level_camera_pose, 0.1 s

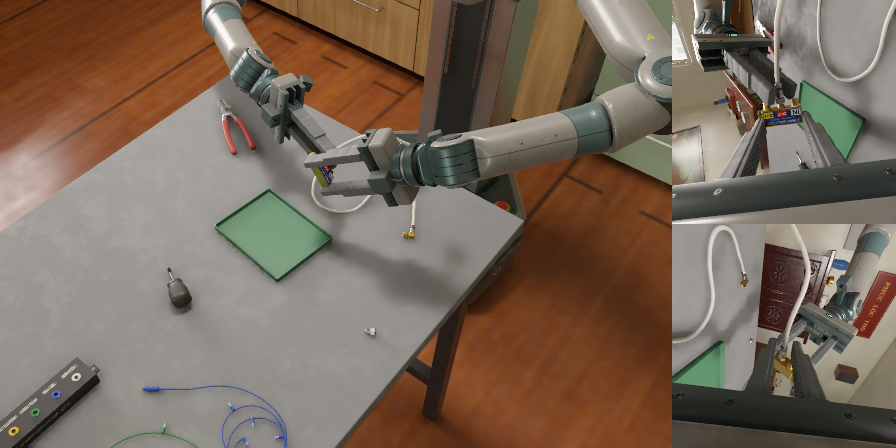R -10 885 926, 58 13 -80, 13 -99 -6, 22. L -23 882 878, -81 48 35, 44 88 -19, 54. Camera 1020, 0 76 66, 100 0 0
R498721481558513420513401494022 L494720470419548535544588481054

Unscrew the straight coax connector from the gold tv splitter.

R498721482559512420512401494000 L494720470419547536543588481044
